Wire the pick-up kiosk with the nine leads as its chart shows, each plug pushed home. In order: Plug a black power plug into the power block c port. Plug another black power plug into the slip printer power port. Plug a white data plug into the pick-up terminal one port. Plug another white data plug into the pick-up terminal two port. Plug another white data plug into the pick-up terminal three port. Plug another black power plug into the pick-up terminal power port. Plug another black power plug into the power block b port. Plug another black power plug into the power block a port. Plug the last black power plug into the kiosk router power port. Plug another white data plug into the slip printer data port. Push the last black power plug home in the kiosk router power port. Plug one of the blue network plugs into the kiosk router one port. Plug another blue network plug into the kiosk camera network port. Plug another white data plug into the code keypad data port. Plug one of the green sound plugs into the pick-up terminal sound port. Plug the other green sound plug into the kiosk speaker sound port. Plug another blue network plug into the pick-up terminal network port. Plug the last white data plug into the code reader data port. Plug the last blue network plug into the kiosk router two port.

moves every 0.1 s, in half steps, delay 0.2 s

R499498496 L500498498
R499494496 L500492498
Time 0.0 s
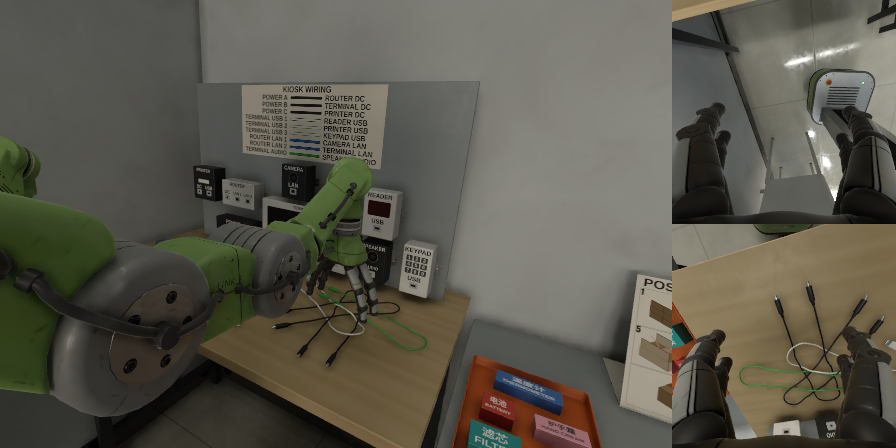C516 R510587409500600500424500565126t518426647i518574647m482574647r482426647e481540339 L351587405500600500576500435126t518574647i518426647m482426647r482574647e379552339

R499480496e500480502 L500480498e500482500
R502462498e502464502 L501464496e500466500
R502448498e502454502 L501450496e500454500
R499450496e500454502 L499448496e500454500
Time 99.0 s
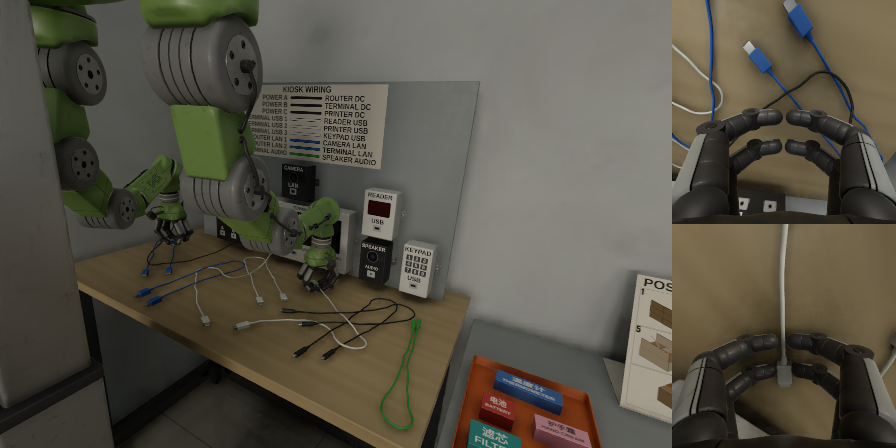C516 R495622486498600505412500453005t518488630i518509630m482516631r482484631e472551410 L370603516502600504405500533003t519509630i518491631m482491631r482509631e371553437

Rt500503501i500496501
Rt500504500i500495500
Ri500495500
Rt500499499i500498499
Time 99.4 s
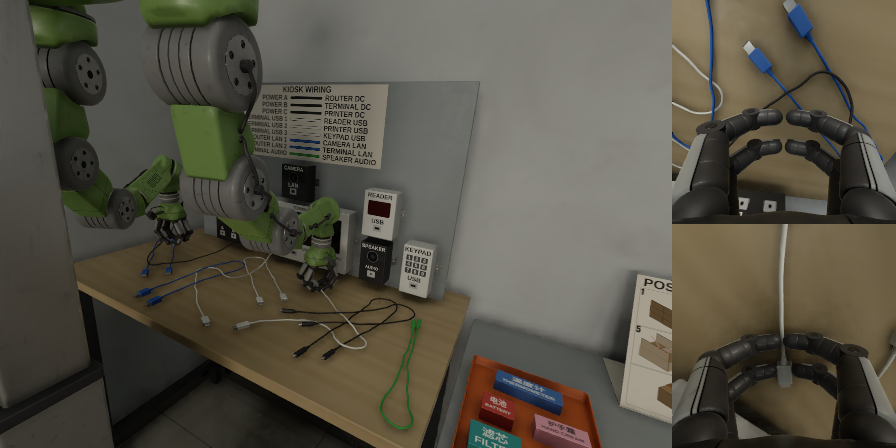C516 R494622486498600505412500453000t518491631i518507631m482516631r482484631e472551410 L370603516502600504405500533003t519509630i518491631m482491631r482509631e371553437

Rt500508494i500486491m500487493r500513493
Rt500515488i500476481m500476484r500524484
Rt500521484i500470473m500470477r500530476
Rr500530477
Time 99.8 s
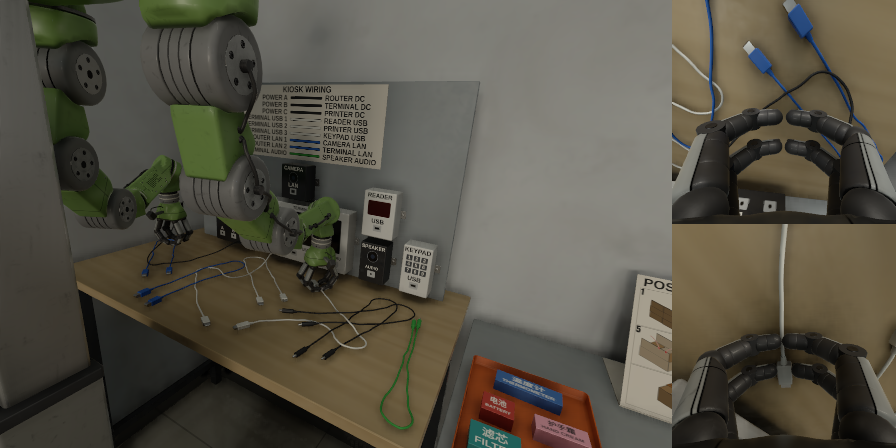C516 R494622486498600505412500453000t518491630i518505630m482514630r482486630e472551410 L370603516502600504405500533003t519509630i518491631m482491631r482509631e371553437

Ri500471475
hold
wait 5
R499492496
R499480496
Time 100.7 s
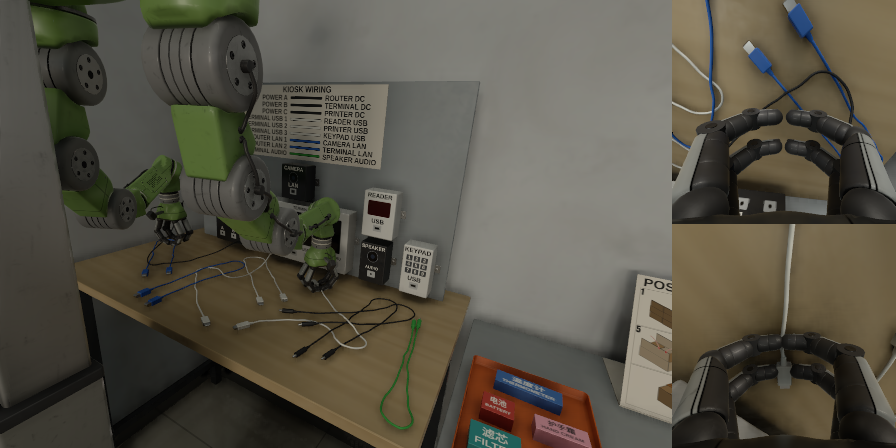C516 R494622486497600505412500453000t518492629i518505629m482514629r482486630e472551410 L370603516502600504405500533003t519509630i518491631m482491631r482509631e371553437

R500466498
R502456498
R501456496
R499464496
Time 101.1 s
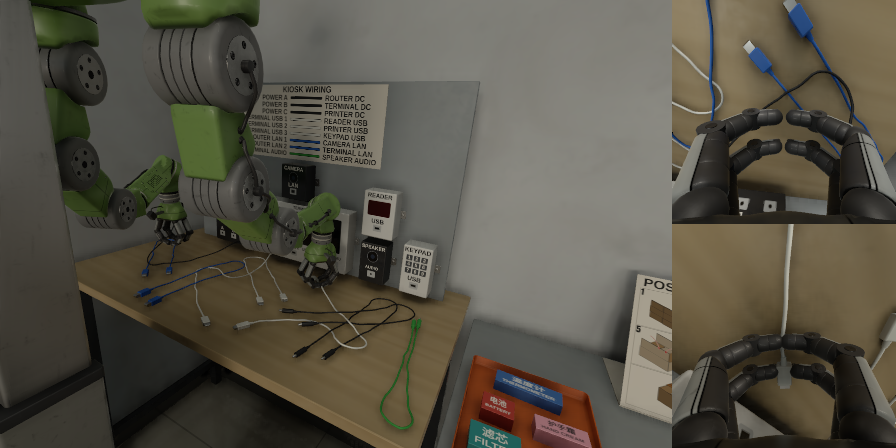C516 R494616486497600505412500453000t518492630i518505629m482514629r482486630e472550409 L370603516502600504405500533003t519509630i518491631m482491631r482509631e371553437

R500478500
hold
hold
hold
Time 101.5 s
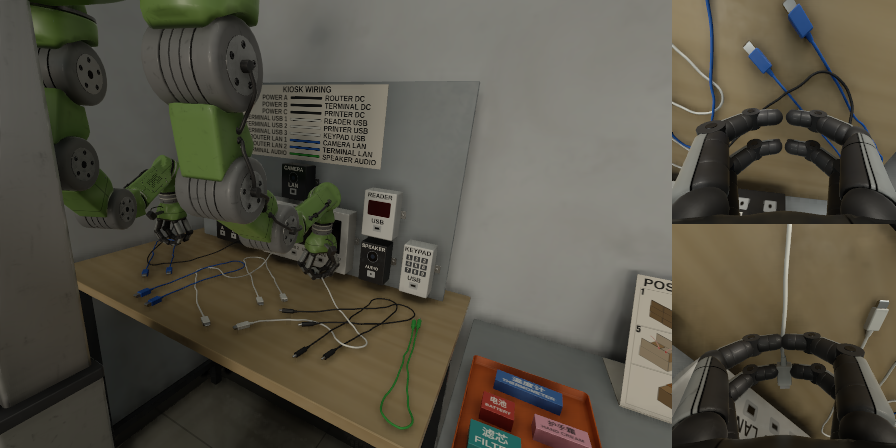C516 R494611486497600505412500453000t518492630i518504629m482514629r482486630e472549409 L370603516502600504405500533003t519509630i518491631m482491631r482509631e371553437

hold
R490498500500506500500
R475496506500516500500
R454496513500536500500
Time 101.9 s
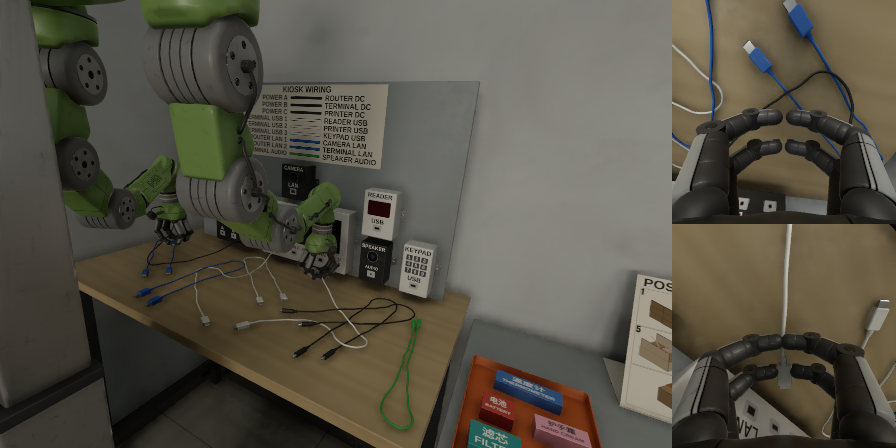C516 R494611486497600505411500454000t518492630i518504629m482514629r482486630e471549409 L370603516502600504405500533003t519509630i518491631m482491631r482509631e371553437

R437494521500558500500m500470477
R425494523500572500500
R424494526500578500500
R424494528498580500500t500520484
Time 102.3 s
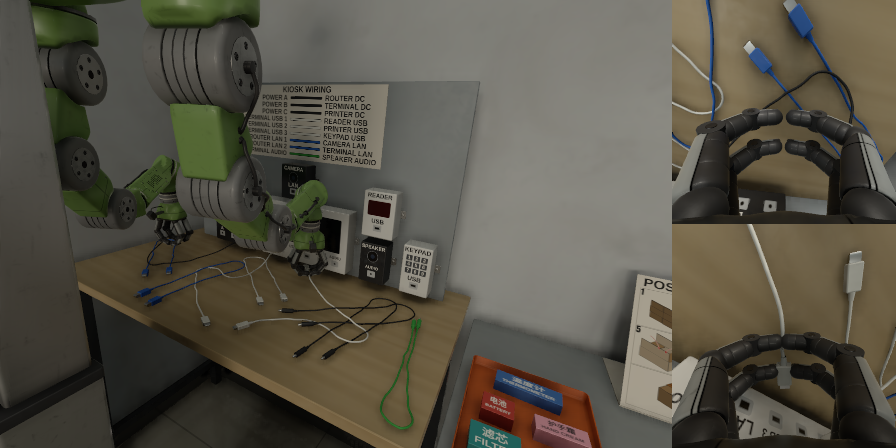C516 R482610490500600505401500490000t518492630i518504629m482514630r482486630e467550411 L370603516502600504405500533003t519509630i518491631m482491631r482509631e371553437

R424492534498578502500
R429494541500560502500
R443496546500538500500r500531476
R466498549500518502500
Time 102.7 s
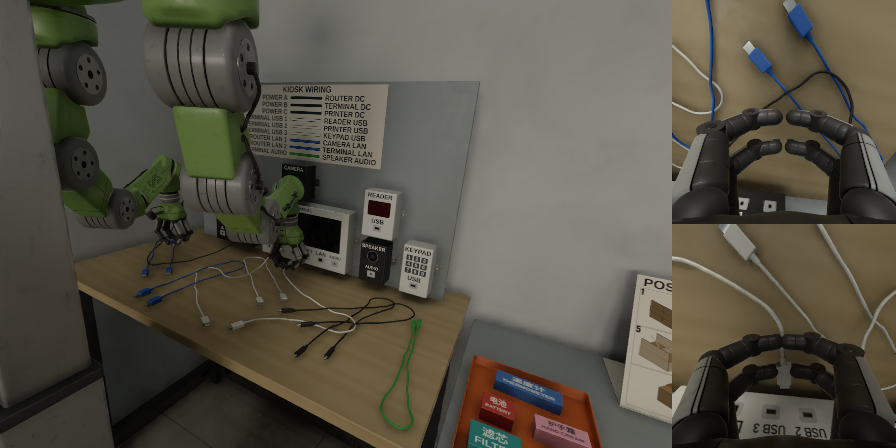C516 R464610499502600503410501544000t519492630i518505629m482513630r482486630e461547418 L370603516502600504405500533003t519509630i518491631m482491631r482509631e371553437

R489498552502506502500
R507498539
R512498524
R510498510
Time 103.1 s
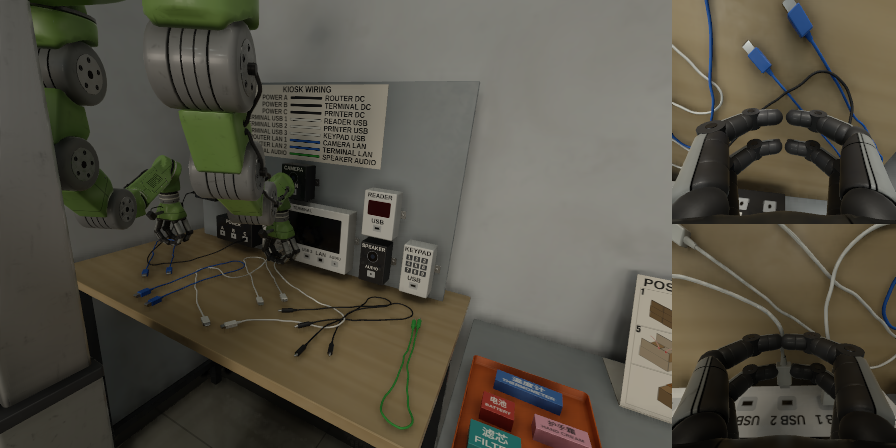C516 R462610509502600503413500548000t519492630i518504629m482514630r482486630e459540429 L370603516502600504405500533003t519509630i518491631m482491631r482509631e371553437

hold
R501498496
hold
hold
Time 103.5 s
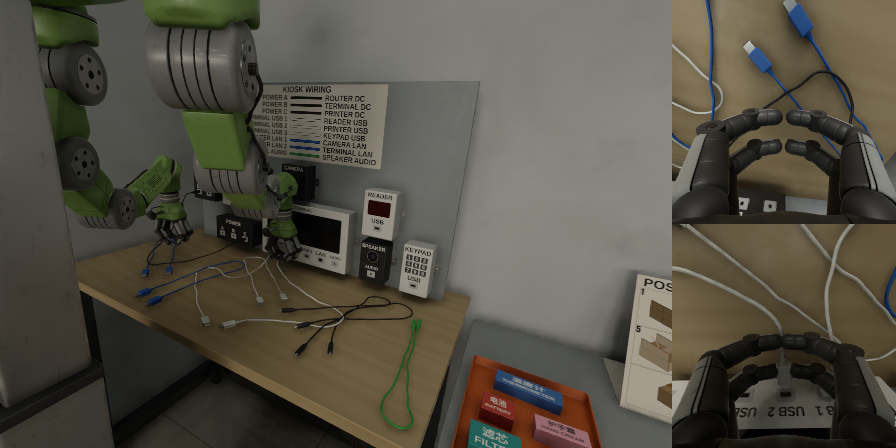C516 R463609510502600504412500548000t519492630i518504629m482514630r482486630e460538430 L370603516502600504405500533003t519509630i518491631m482491631r482509631e371553437

hold
R503498503
R506498507
R506498509
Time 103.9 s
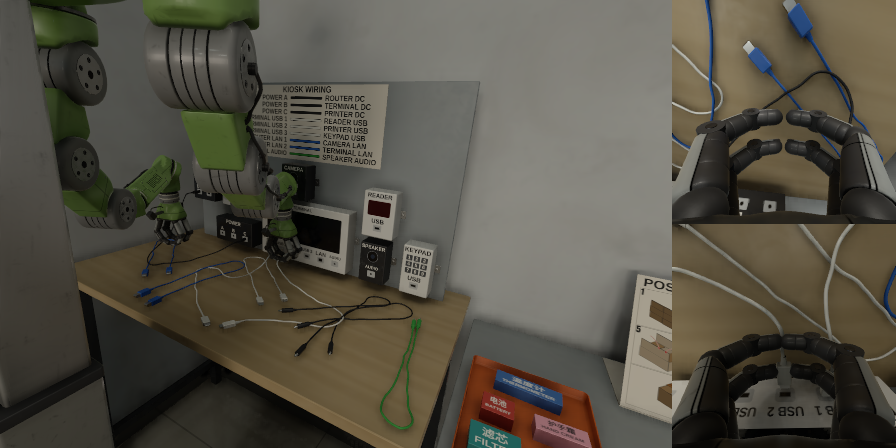C516 R463610511502600504412500548000t519492630i518504629m482514630r482486630e460538431 L370603516502600504405500533003t519509630i518491631m482491631r482509631e371553437

R505498505
R505498505
R505498505
R505496505502500500500
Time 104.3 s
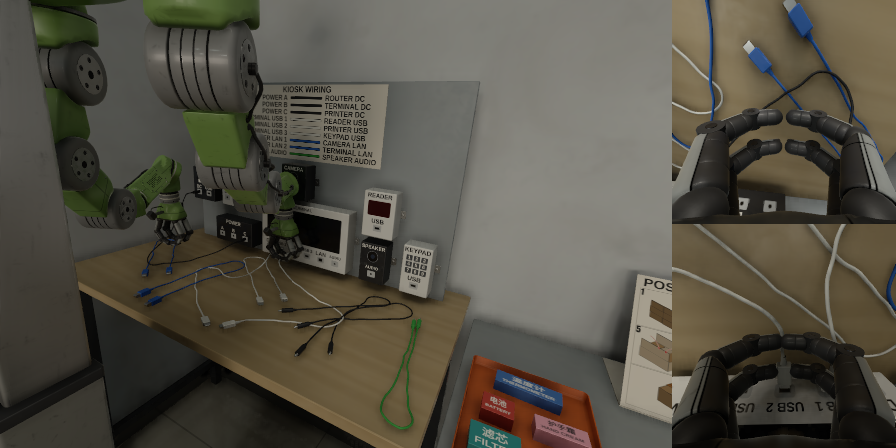C516 R464610512502600504412500548000t519492630i518504629m482514630r482486630e460536433 L370603516502600504405500533003t519509630i518491631m482491631r482509631e371553437

R505496505
R506496507503500497500
R506496509
R509494510504500499500
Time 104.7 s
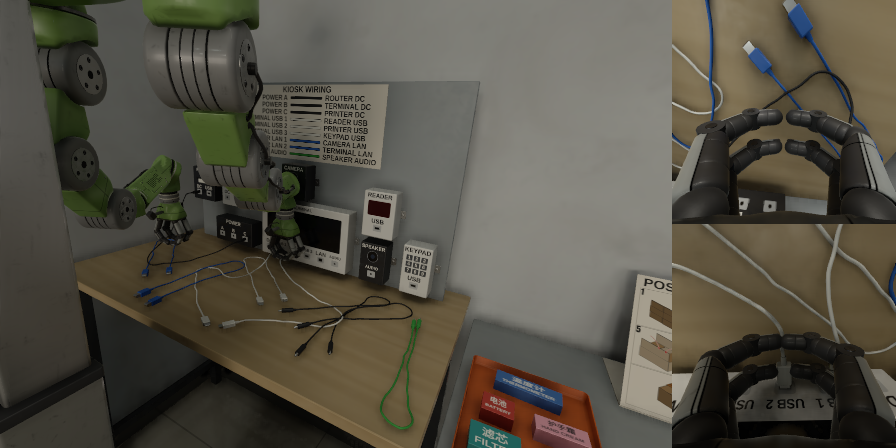C516 R465610513503600504412500548000t519492630i518504629m482514630r482486630e461535434 L370603516502600504405500533003t519509630i518491631m482491631r482509631e371553437

R509494512
R511494514
R512492516
hold
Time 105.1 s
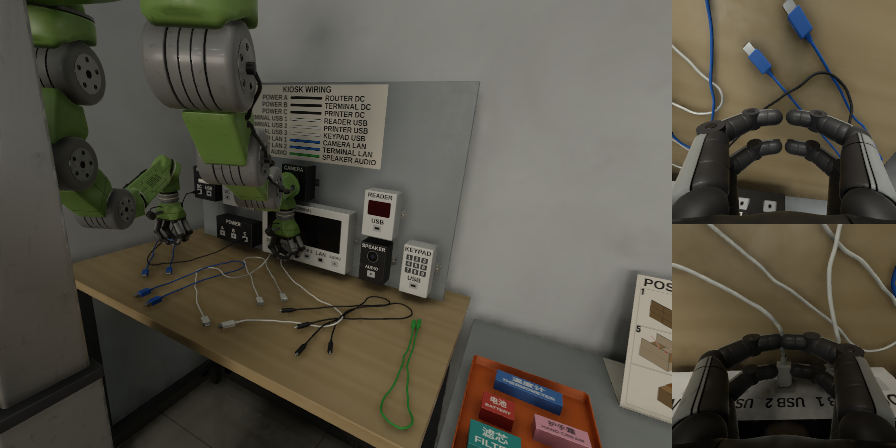C516 R466610515503600506412500548000t519492630i518504629m482514630r482486630e461534435 L370603516502600504405500533003t519509630i518491631m482491631r482509631e371553437

hold
hold
hold
hold
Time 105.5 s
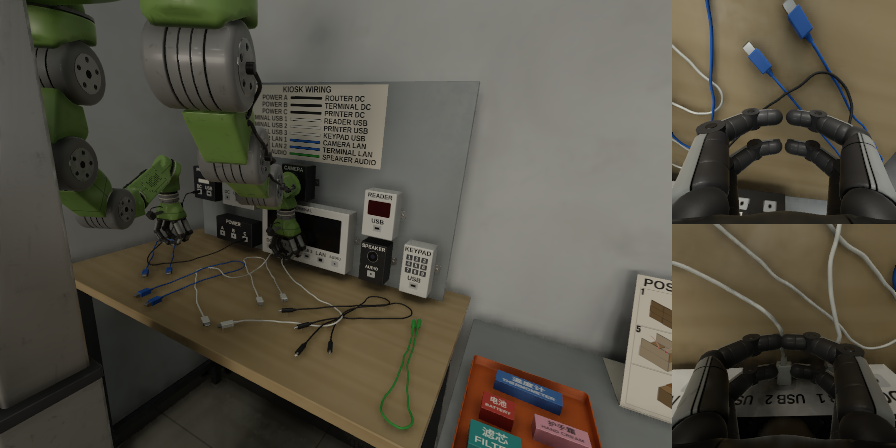C516 R466610515503600505413500548000t519492630i518504629m482514630r482486630e461533436 L370603516502600504405500533003t519509630i518491631m482491631r482509631e371553437

hold
R505496503r500530477
R502496500t500513489i500480484m500477484r500524484
R502498498t500499497i500499496m500492495r500508495
Rt500489500i500514501m500505500r500496500
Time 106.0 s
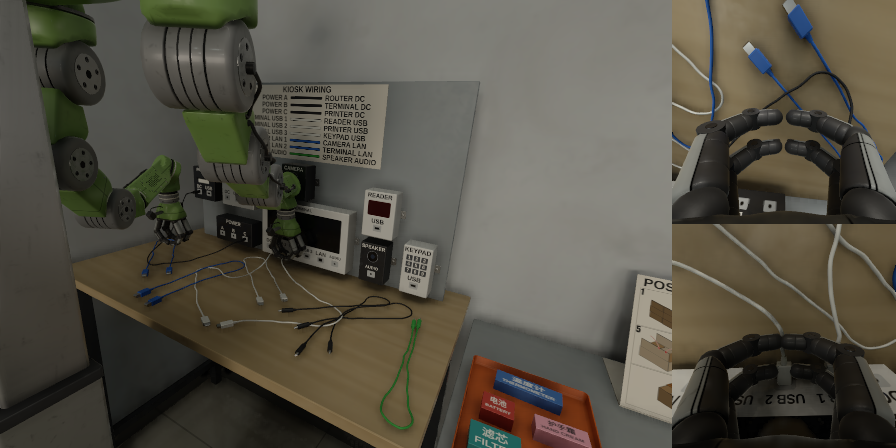C516 R466610515503600506412500548000t519492630i518504629m482514630r482486630e461534435 L370603516502600504405500533003t519509630i518491631m482491631r482509631e371553437

Rt500488501i500517502m500507501r500494501
Rt500488502i500517502m500508501r500493501
Rt500495501i500508501m500505501
R499496496t500499500i500501500r500499500 L501498496t500503500i500497500m500497500r500503500
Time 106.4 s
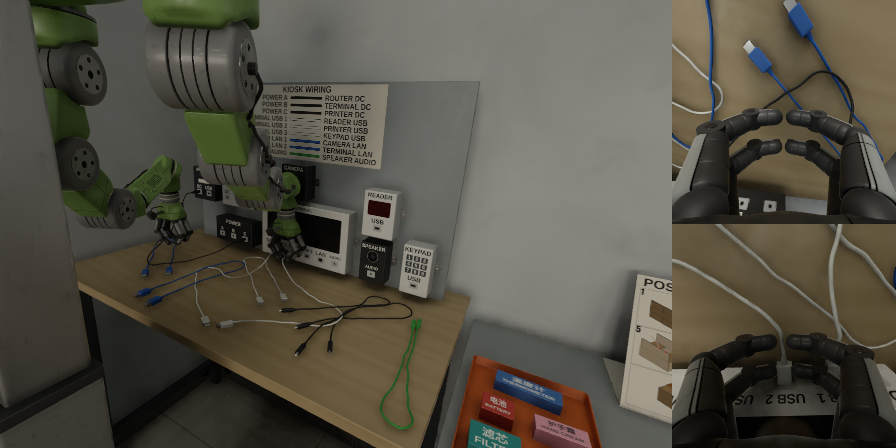C516 R466610515503600506412500548019t519482630i518516630m482518630r482482630e461534435 L370603516502600504405500533003t519509630i518491631m482491631r482509631e371553437

R497486495t500502500m500502501 L507500486500504500500t500508500i500492500m500492500r500509500
R493478489 L517502474500510500500t500511500i500489500m500489500r500511500
R491474479 L537504455500524500500r500509500
R488474466m500499500 L559502443502538500500
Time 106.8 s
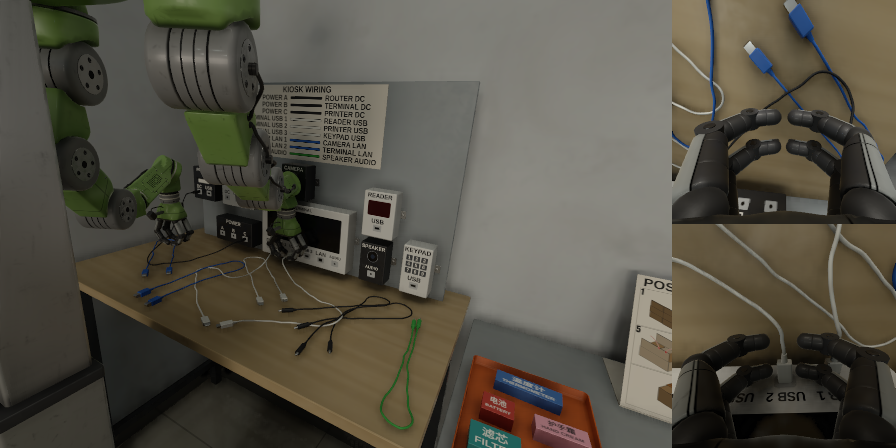C516 R465608515503600506413500548025t519480631i518520630m482521631r482480630e461535434 L371603515502600504406500535012t519514631i518486631m482487630r482514631e372553435

R488480445 L582502438502556500500
R494488428 L597502439500570500500m500499500
R517494420498502500500 L602502442500580500500
R543496420 L603502448500586500500
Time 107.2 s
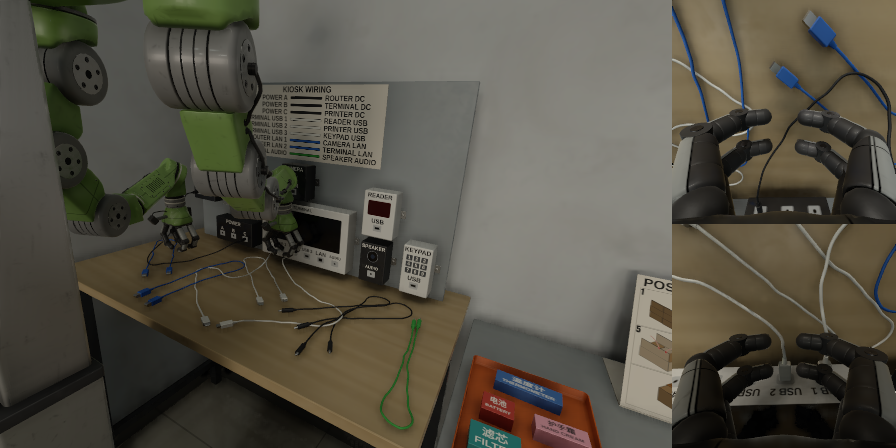C516 R463604507503600507412499548023t519480631i518520630m482520631r482480630e459543423 L385604503503600504422500563025t519521631i518479631m482480631r482521631e373554424

R566500419498504500500 L604504452500588500500
R579502416498504498500t500502500i500497500m500497500r500503500 L605502456500590498500
R589502414498506498500t500504500i500495500m500495500r500505500 L605502456498590498500
R593500411498506500500t500504500m500495500e522512435 L605500456498590498500e510498510
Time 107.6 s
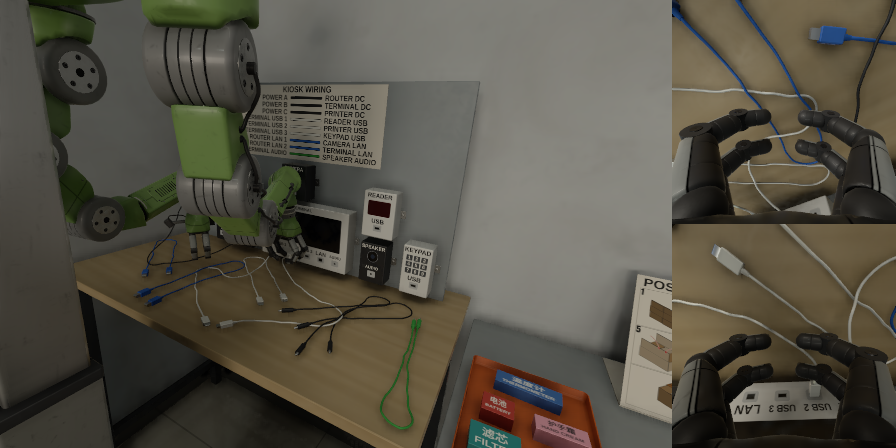C516 R472603490503600507413499550023t519480631i518520630m482520631r482480630e463551408 L406605493504600502473499596025t519521631i518479631m482479631r482521631e374553421

R592500409498506500500t500504500i500495500m500495500r500505500 L609500455500590498500
R590500410498506498500t500503500i500495500m500495500r500505500 L614500453500590498500
R592502409496508499500t500503500i500495500m500495500r500505500 L618502451500588498500
R593500411496508501500t500503500i500496500m500496500r500504500 L620500450500582498500
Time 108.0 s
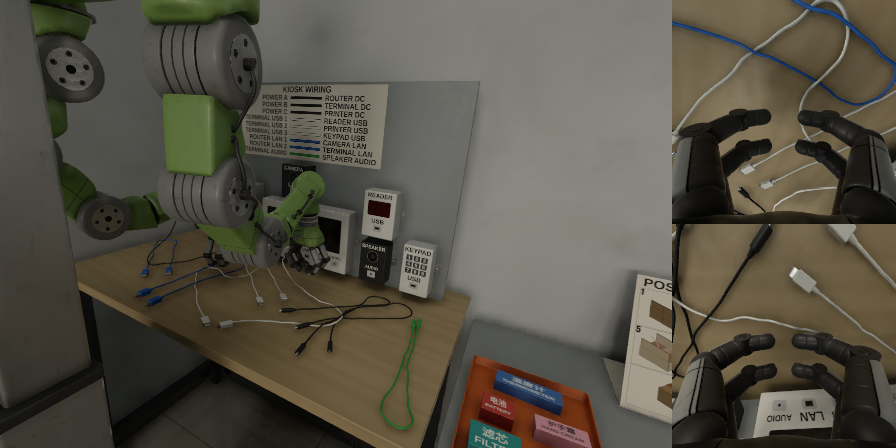C516 R491603472503600506415499553013t519485631i518514630m482514631r482485630e467554394 L428605483504600499538500593025t519521631i518479631m482479631r482521631e379552425

R593500413498506500500t500504500 L623500454498574498500
R591500412498506498500t500501498i500497498m500496498r500503498 L623502462497566497500
R591500412498506498500t500505496i500490494m500490494r500510494 L606512480499548496500
R591500412498506498500t500500499i500498499m500498499r500502499 L582522498501528496500
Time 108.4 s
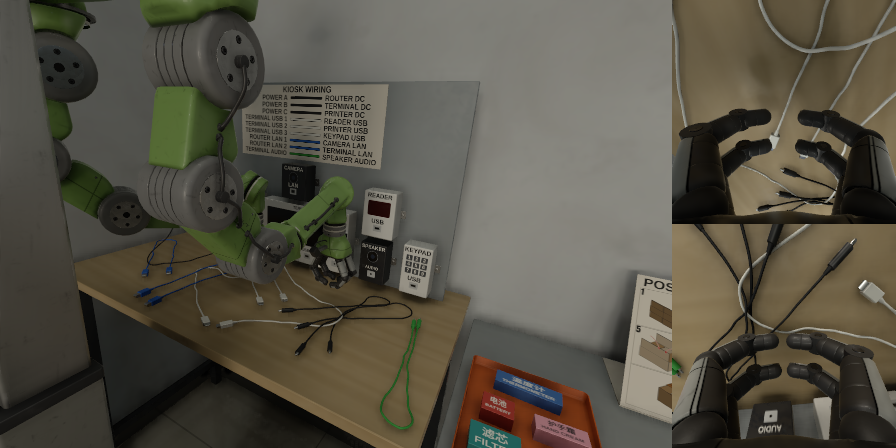C516 R512603451502600505418499558004t519489630i518510630m482509631r482490630e469555385 L457606472501600495585501552026t519521631i518479631m482479631r482521631e393549431

R590500410498506498500t500504499i500495498m500495498r500505498 L546528504502514498500
R589500412498506498500t500499502i500505503m500503502r500497502 L515528505500504498500
R582500418t500500502r500497502 L500518502
R570498429498504498500
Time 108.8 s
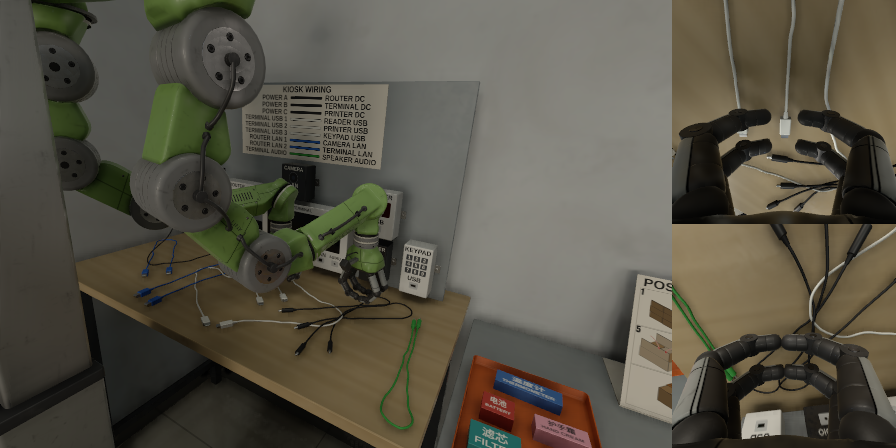C516 R529603435502600505421499561000t519491629i518505628m482506629r482493629e472554381 L468611472501600495592501539026t519521631i518479631m482479631r482521631e401548435

R550498450m500502501r500499501
R532498468
R515498484
hold
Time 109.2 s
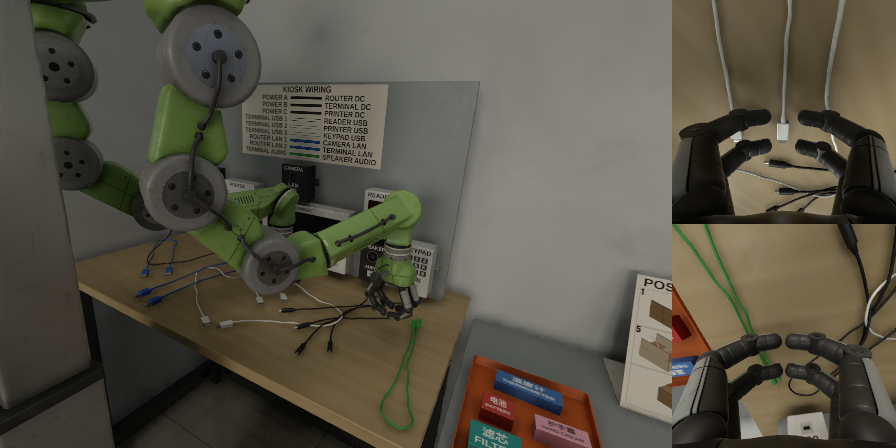C516 R542603422502600504422499563003t519491631i518510630m482509630r482491630e476554380 L468613472502600495592500540026t519521631i518479631m482479631r482521631e401549435

hold
hold
hold
hold
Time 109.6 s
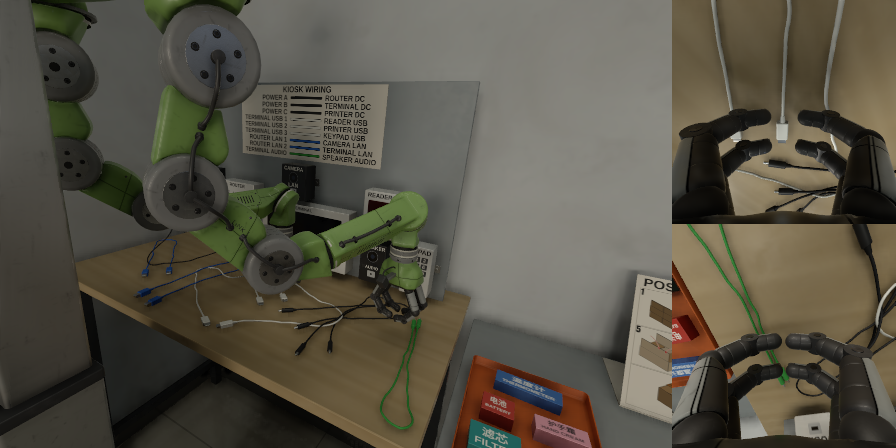C516 R543603421502600504422500563003t519491631i518510630m482509631r482491630e476553380 L468613472502600495592500540026t519521631i518479631m482479631r482521631e401549435

L496500501
R496498501
L496498499
hold
R498498498
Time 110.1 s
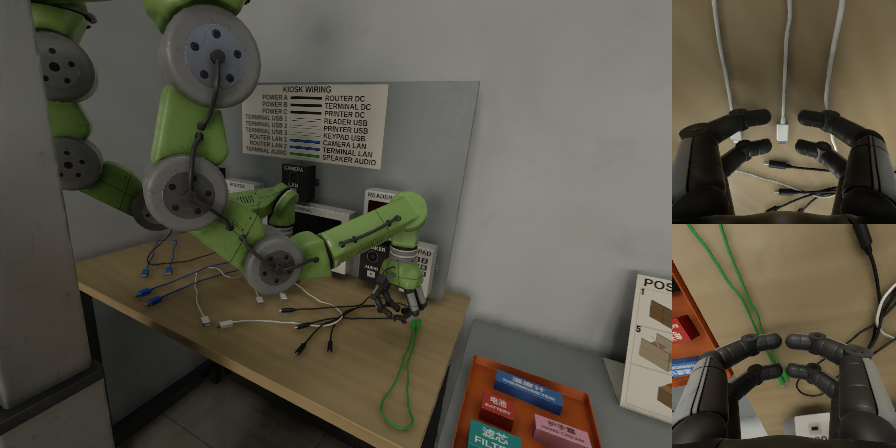C516 R543603421503600504422500563003t519491631i518510630m482509631r482491630e476554380 L468613472502600495592500540026t519521631i518479631m482479631r482521631e401549435

Re502508502 L498502498e500512500
L498512498e500514500
L496522499500502500500e500510500
L496528499
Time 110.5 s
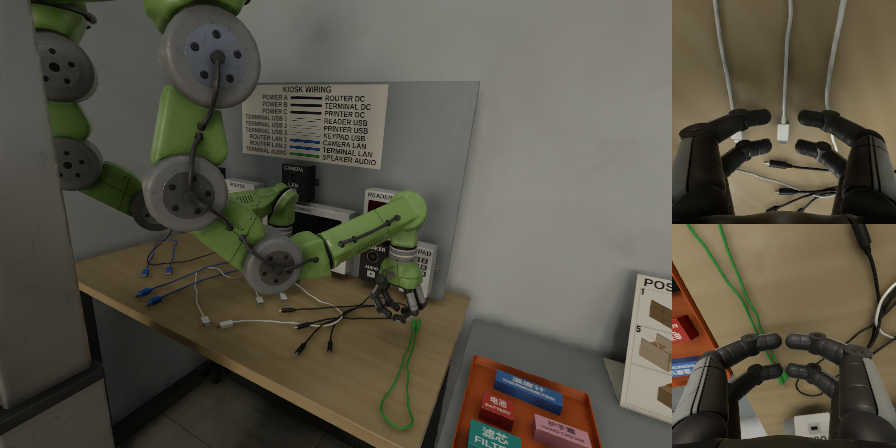C516 R543603421503600504422500562003t519491631i518510630m482509631r482491630e476555380 L468614472502600495592500540026t519521631i518479631m482479631r482521631e401551435

L496534499
L498530498
L498522498
L498512500
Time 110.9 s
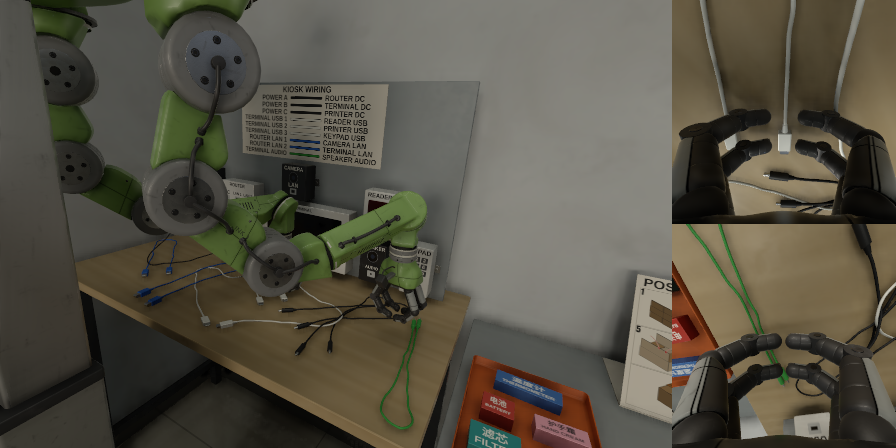C516 R543603421503600504422500563003t519491631i518510630m482509631r482491630e476555380 L468620472502600495592501539026t519521631i518479631m482479631r482521631e401552435

hold
hold
Lt500497501i500502501m500503500r500497500
Lt500495501i500504501m500505500r500495500
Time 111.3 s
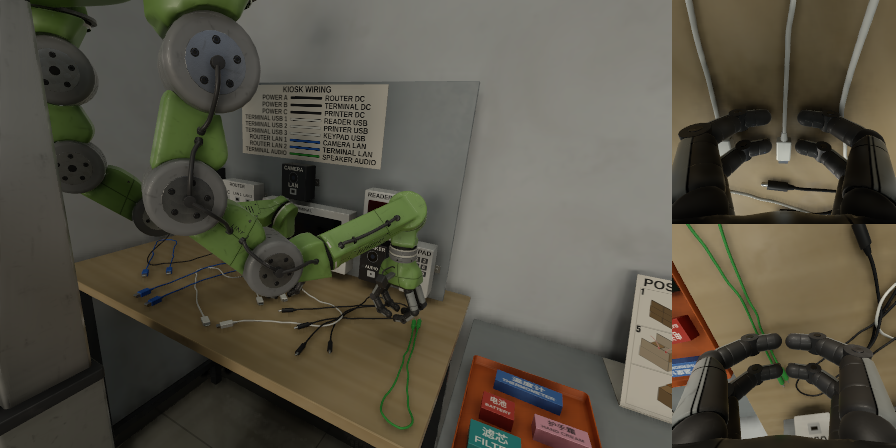C516 R543603421503600504422500563003t519491631i518510630m482509631r482491630e476555380 L468622472502600495592500539025t519520630i518479630m482479631r482521631e401552435

hold
Lt500497500i500505500m500505500r500495500
Lt500498500i500505500m500505500r500495500
Lt500498500m500505500r500495500
